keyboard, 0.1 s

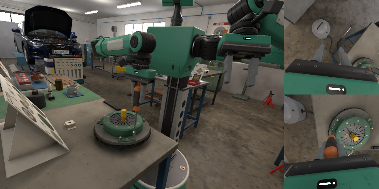R 1 198 522, -1 100 -1, -81 0 59, 29. L 262 62 362, -12 88 -46, -97 0 26, 45. Base. Camera 445, 3 33 94, 100 -9 0

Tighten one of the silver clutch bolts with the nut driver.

R> q11 x29
